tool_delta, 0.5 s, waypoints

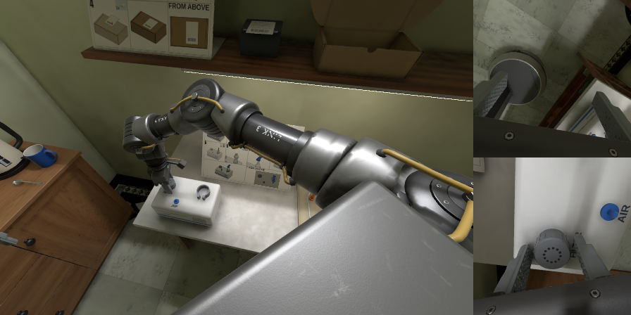R -267 628 391, 1 100 0, 16 0 -99, 54. L -493 426 57, 0 100 0, -10 0 99, 110. Base. Head -31 50. Camera 747, 0 77 64, 100 0 0

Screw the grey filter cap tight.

R500501500501500401500 L500500500 B500500500
